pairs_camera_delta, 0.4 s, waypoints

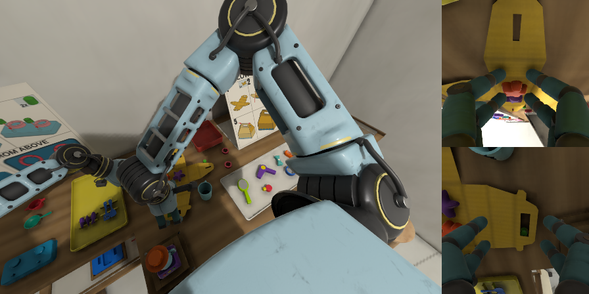R -151 181 465, -3 56 83, 29 80 -53, 69, tips 18 -43 131, 19 43 131, -19 43 131, -19 -43 131. L -262 117 550, 54 40 74, -30 -73 61, 24, tips 19 21 131, 19 -19 131, -19 -20 131, -19 20 131. Base. Head -38 50. Camera 525, 0 -64 -77

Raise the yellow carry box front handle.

R: position x=-1 y=+4 z=+4 rotation rx=-0.1 ry=+0.1 rz=+0.2 grip=+1 thumb thumb_x=+0 thumb_y=+1 thumb_z=+0 index index_x=+0 index_y=+0 index_z=+0 middle middle_x=+0 middle_y=+0 middle_z=+0 ring ring_x=+0 ring_y=+1 ring_z=+0 | L: position x=+0 y=+2 z=+2 rotation rx=+0.0 ry=+0.1 rz=-0.1 grip=+5 thumb thumb_x=+0 thumb_y=+1 thumb_z=+1 index index_x=+0 index_y=-4 index_z=+1 middle middle_x=+0 middle_y=+0 middle_z=+0 ring ring_x=+0 ring_y=+0 ring_z=-1 | base forward=+0 left=+0 turn_left=+0.0
